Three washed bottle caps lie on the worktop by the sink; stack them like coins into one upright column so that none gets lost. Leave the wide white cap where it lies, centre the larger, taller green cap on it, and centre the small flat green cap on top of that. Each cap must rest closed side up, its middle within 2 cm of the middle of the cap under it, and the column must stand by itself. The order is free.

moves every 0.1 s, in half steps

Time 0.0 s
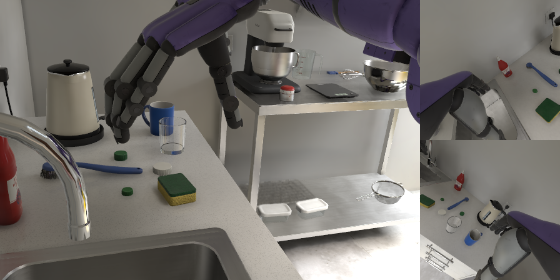C522 R492557585500600500404500471168t526482716i537682718m507683719r478684713l451681680e617505677 L491559420500600500596500528168t526519716i537318718m507317719r478316713l451319680e594521335

R506500503 L504498501
Ri499500500m500497500
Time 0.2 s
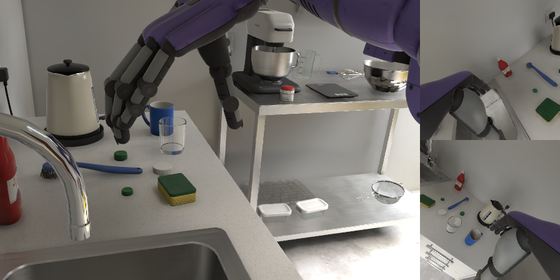C522 R492558585500600500404500471168t526481716i537682718m507683719r478684713l451681680e617505677 L491559419500600500596500528168t526519716i537318718m507317719r478316713l451319680e594521335

R505498505i496500500m500466497r500482502l500496502
Ri493500499m501423474r501428488l503461511
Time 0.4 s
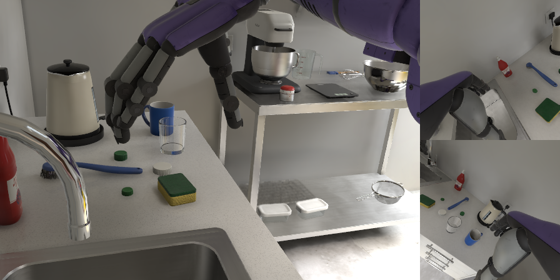C522 R492558585500600500404500471162t526482716i534682718m507658717r478669714l451676682e617505677 L491559420500600500596500528168t526519716i537318718m507317719r478316713l451319680e594521335

Ri492500499m503408433r503398448l510407492
Ri494501499m503437427r504418408l513397443
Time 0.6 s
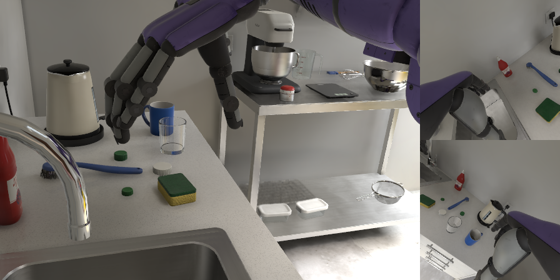C522 R492558585500600500404500471133t526481716i530682718m508600686r479604694l455628690e617504677 L491559420500600500596500528168t526519716i537318718m507317719r478316713l451319680e594521335

Ri497500500m503476451r503466423l508439421
Rm501495482r501495462l502486441
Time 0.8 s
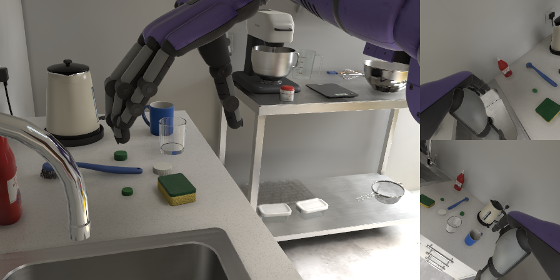C522 R492557585500600500404500471122t526481716i527683717m511576639r482570621l463566619e617504677 L491559420500600500596500528168t526519716i537318718m507317719r478316713l451319680e594521335

Rm500499490l500501479
Rt500501500m500500492r501500497l501502491
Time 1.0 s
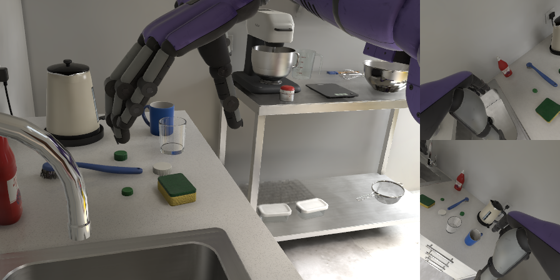C522 R492558585500600500404500471121t526481716i527682717m510576633r482570617l462567609e617505677 L491559420500600500596500528168t526519716i537318718m507317719r478316713l451319680e594521335

R502500498t500509502i500492502
R496504489500498500500t500514501i500489502
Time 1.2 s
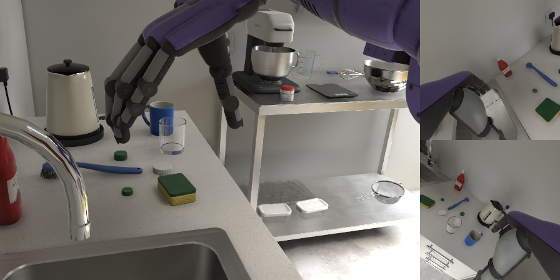C522 R491558584500600500404500471117t527484717i527679718m511576630r483570616l463568605e617504676 L491559420500600500596500528168t526519716i537318718m507317719r478316713l451319680e594521335

R484512471500496500500t500515501i500488501
R471518455500494502500t500511500i500488500
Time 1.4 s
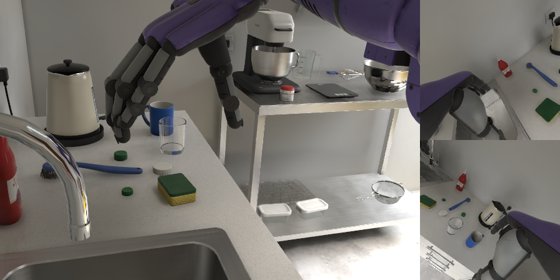C522 R489559581501600501405501470101t527496718i527670720m511576630r483570616l463568604e615499674 L491559420500600500596500528168t526519716i537318718m507317719r478316713l451319680e594521335

R464524444497492504500t500512500i500489500
R461526437495490505500t500512500i500489500
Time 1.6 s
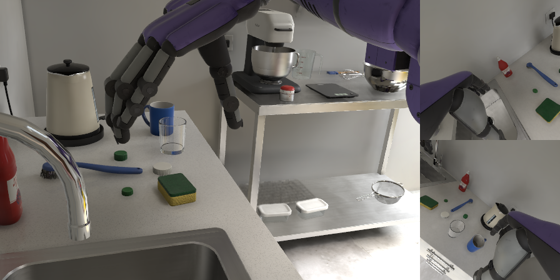C522 R484563573502600502406503465087t527505718i527660720m511576630r483570616l463568604e610491669 L491559419500600500596500528168t526519716i537318718m507317719r478316713l451319680e594521335

R460528435495488507500t500511500i500489500
R456528430495486507500t500511500i500489500
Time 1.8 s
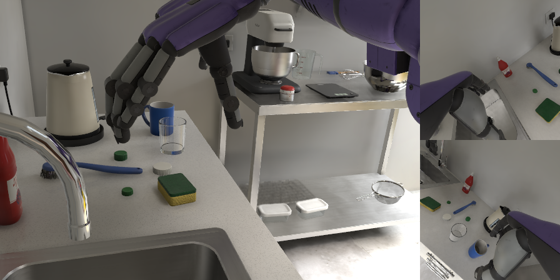C522 R479566566502600502408503460076t527512718i527652720m511576630r483570616l463568604e604485663 L491559420500600500596500528168t526519716i537318718m507317719r478316713l451319680e594521334

R453530426493486507500t500510500i500489500
R450532421492486509500t500509500i500489500
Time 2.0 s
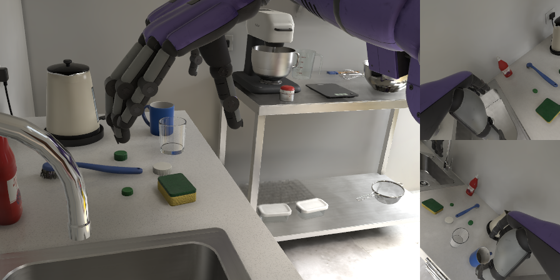C522 R473570557503600502411503455065t527519718i527645720m511576630r483570616l463568604e596481657 L491559420500600500596500528168t526519716i537318718m507317719r478316713l451319680e594521334

R448534419492484509500t500509500i500489500 L502498500
R448532419492482509500t500509500i500488500
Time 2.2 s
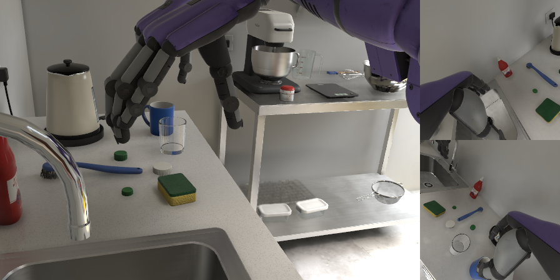C522 R467574548502600502414503449056t527524718i527638720m511576630r483570616l463568604e588479649 L491559420500600500596500528168t526519716i537318718m507317719r478316713l451319680e594521334

R446532418491484509500t500509500i500488494
R446534420491484509500t500509496i500488486
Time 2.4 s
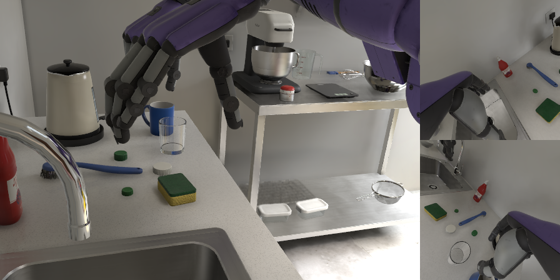C522 R461577539502600502418503443045t527530718i527628715m511576630r483570616l463568604e579479642 L491559419500600500596500528168t526519716i537318718m507317719r478316713l451319680e594521334

R448534421492484509500t500510490i502489480
R448534421492486511500t500509486i500497491
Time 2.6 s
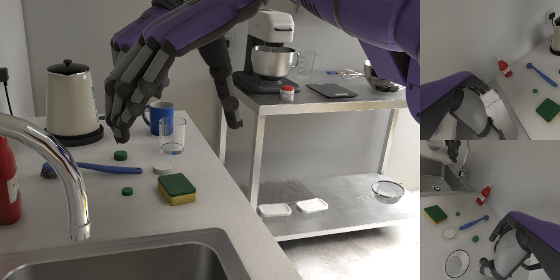C522 R455582530502600501422502437034t527538711i528620701m511576630r483570616l463568604e571480635 L491559420500600500596500528168t526519716i537318718m507317719r478316713l451319680e594521334

R450538421492486509500t500503493i501498494
R456554430492486509500
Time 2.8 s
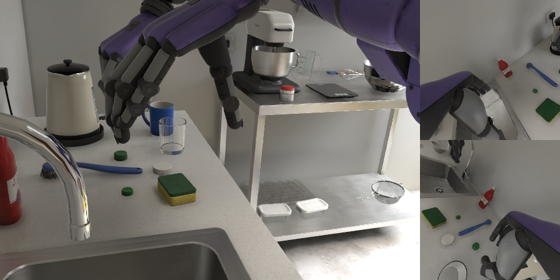C522 R449586521501600501426501432032t527540705i528620700m511576630r483570616l463568604e564483628 L491559419500600500596500528168t526519716i537318718m507317719r478316713l451319680e594521334

R464574446492488509500t501503497
R476586462492492509500t502505493i500499500
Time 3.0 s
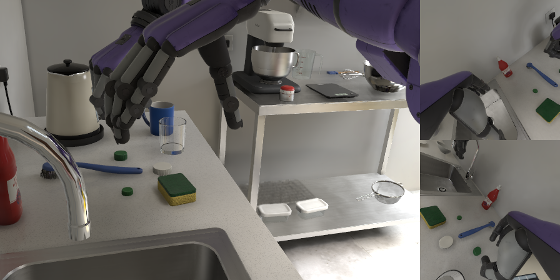C522 R445596516500600500430501429030t527542703i529620699m511576630r483570616l463568604e557488623 L491559419500600500596500528168t526519716i537318718m507317719r478316713l451319680e594521334

R485584477493494507500t500505497i500496499m500500498r499500498l500500498
R494572489t500500499i499500500m500500501r499500500l501500500
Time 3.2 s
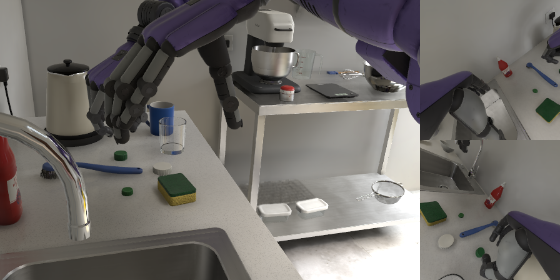C522 R444605513500600499432499427026t528544701i529618698m511576629r483570615l463569603e553493620 L491559419500600500596500528168t526519716i537318718m507317719r478316713l451319680e594521334

R501560496t500500499i500500499m500500501l500500501
R504542501t501500495i500502500r500500501
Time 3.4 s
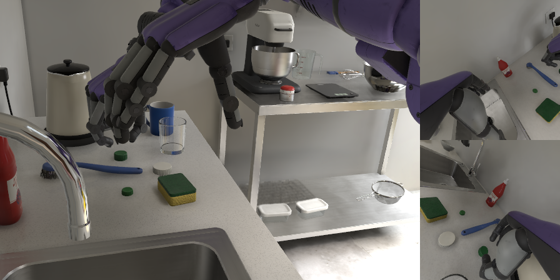C522 R443611513499600498431498427027t528543700i529619698m511576630r482570616l463569604e551496620 L491559419500600500596500528168t526519716i537318718m507317719r478316713l451319680e594521334

R504524503t501501496
R502508502
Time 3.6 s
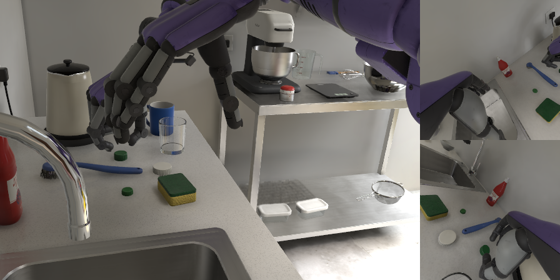C522 R443613513498600497431497428027t529544697i529620698m511576630r482570616l462569605e551497620 L491559419500600500596500528168t526519716i537318718m507317719r478316713l451319680e594521335

Rl501500500
R504498501
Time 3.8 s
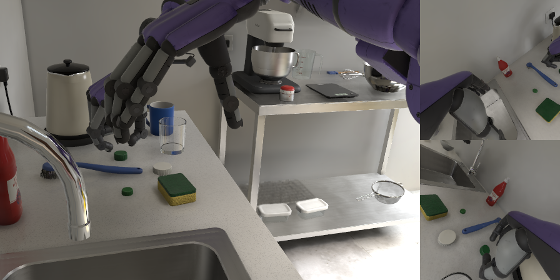C522 R443614513498600497431496428027t529544696i529620698m511576630r482570616l463569605e551497620 L491559419500600500596500528168t526519716i537318718m507317719r478316713l451319680e594521335

hold
hold
hold
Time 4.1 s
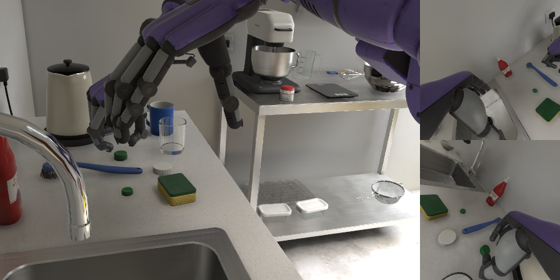C522 R443614513498600497431496428027t529544696i529620698m511576630r482570616l463569605e551497620 L491559419500600500596500528168t526519716i537318718m507317719r478316713l451319680e594521335

hold
R506496501
R506494501
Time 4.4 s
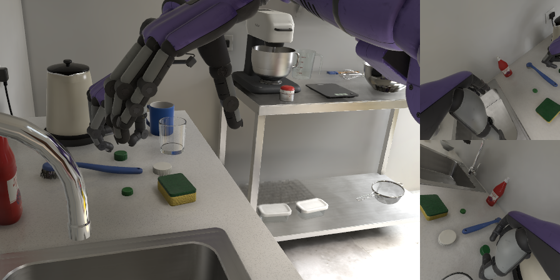C522 R443614513498600497431496428027t529544696i529620698m511576630r482570616l463569605e551497620 L491559419500600500596500528168t526519716i537318718m507317719r478316713l451319680e594521335

hold
hold
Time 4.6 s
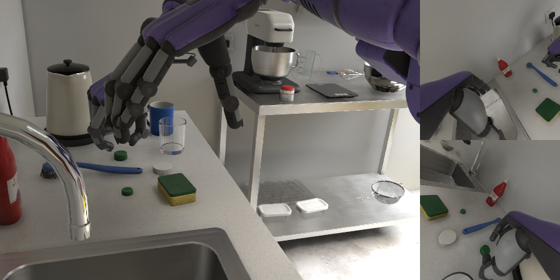C522 R444613513498600497431496428027t529544696i529620698m511576630r482570616l463569605e551497620 L491559419500600500596500528168t526519716i537318718m507317719r478316713l451319680e594521335

hold
R500508502
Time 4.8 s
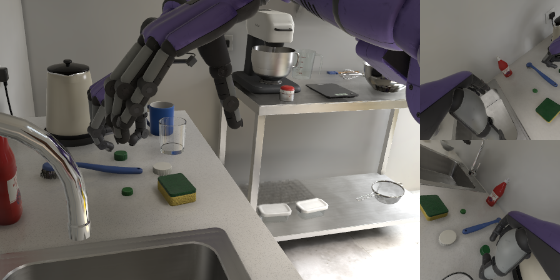C522 R444613513498600497431496428027t529544696i529620698m511576630r482570616l463569605e551497620 L491559419500600500596500528168t526519716i537318718m507317719r478316713l451319680e594521335

R498518502
R500526502
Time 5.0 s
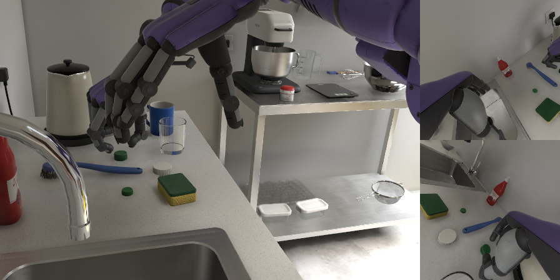C522 R443615513498600497431497428027t529544696i529620698m511576630r482570616l463569605e550498620 L491559419500600500596500528168t526519716i537318718m507317719r478316713l451319680e594521334

R500526500
R502518500500500502500
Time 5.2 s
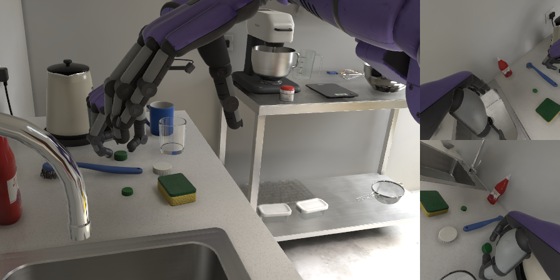C522 R443619513498600497431497428027t529544696i529620698m511576630r482570616l463569605e550500619 L491559419500600500596500528168t526519716i537318718m507317719r478316713l451319680e594521334

R504508501
R504502501
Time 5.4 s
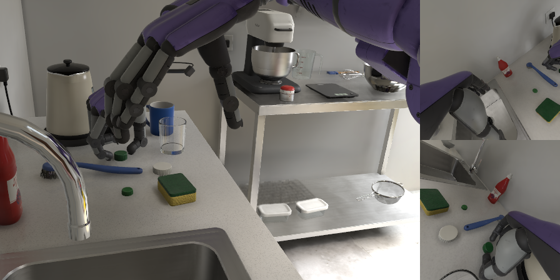C522 R443620513498600497431497427027t529544696i529620698m511576630r482570616l463569605e549500619 L491559419500600500596500528168t526519716i537318718m507317719r478316713l451319680e594521335

hold
hold
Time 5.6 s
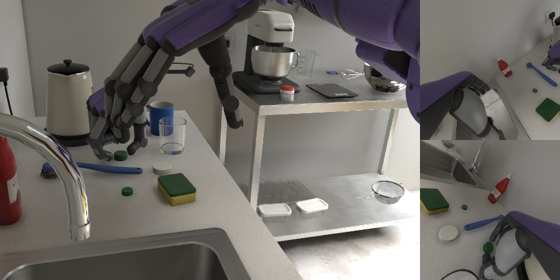C522 R443620513498600497431496428027t529544696i529620698m511576630r482570616l463569605e549500619 L491559419500600500596500528168t526519716i537318718m507317719r478316713l451319680e594521335

hold
Rt500504499i500496499
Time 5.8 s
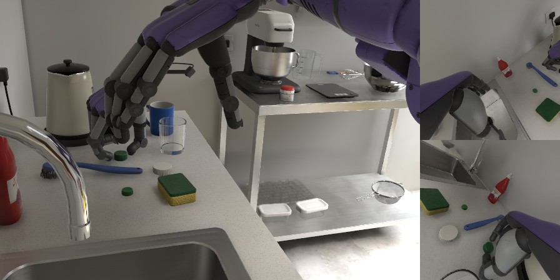C522 R443621513498600497431496428027t529544696i529620698m511576630r482570616l463569605e549500619 L491559419500600500596500528168t526519716i537318718m507317719r478316713l451319680e594521335

Rt500512499i501488500
hold
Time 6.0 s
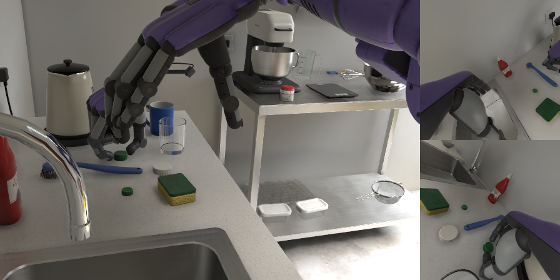C522 R443620513497600497431496428020t529549696i529615698m511576630r482570616l463569605e549500619 L491559419500600500596500528168t526519716i537318718m507317719r478316713l451319680e594521335

Rt501507500i501495500
Rt501500499
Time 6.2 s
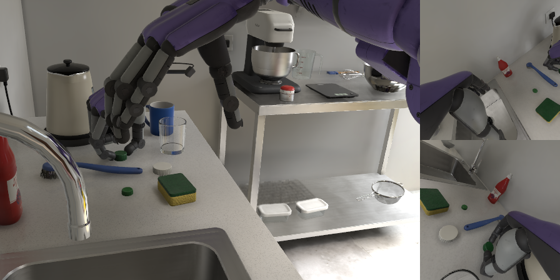C522 R443620513497600497431496428014t529553696i530612699m511576630r482570616l463569605e549500619 L491559419500600500596500528168t526519716i537318718m507317719r478316713l451319680e594521335

Rt501502499i501496498m500500496r500501496l501500497
R504496501t500503499m500499494r500500495l501501495
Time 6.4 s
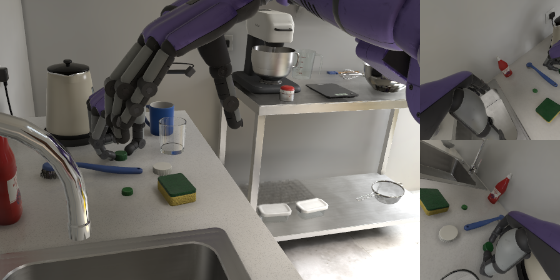C522 R443620513497600497431496428015t529553696i530612699m511576630r482570615l463569604e549500619 L491559419500600500596500528168t526519716i537318718m507317719r478316713l451319680e594521335

R504484501t500504499i500496498m500499494r500500495
R507468497i500496498m500500494r500500495l501501496
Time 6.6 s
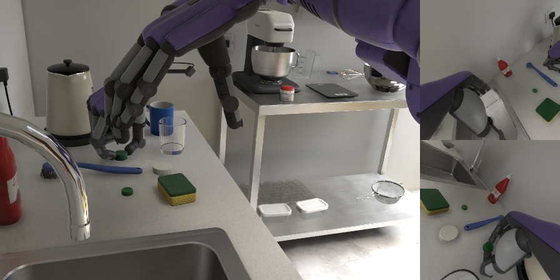C522 R443620513497600497431496428014t529553696i530611698m511575624r483570611l463569600e550500619 L491559419500600500596500528168t526519716i537318718m507317719r478316713l451319680e594521335

R521454483500496500500m500500494r500501495l501501496
R542450468502492500500m500500495r500501495l501501496
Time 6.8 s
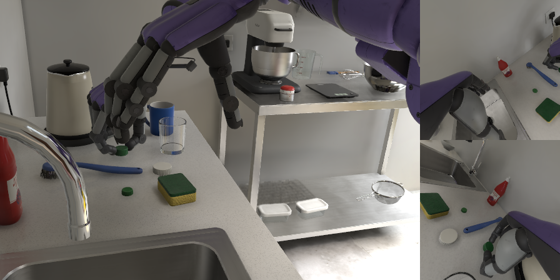C522 R444615511497600497432496427014t529553696i530611698m511575620r483570608l463570597e551498620 L491559420500600500596500528168t526519716i537318718m507317719r478316713l451319680e594521335

R566462454502488500500m500500495r500501495l500501496e492484474
R584478445502484500500m500501496r500501496l500501496e490490474
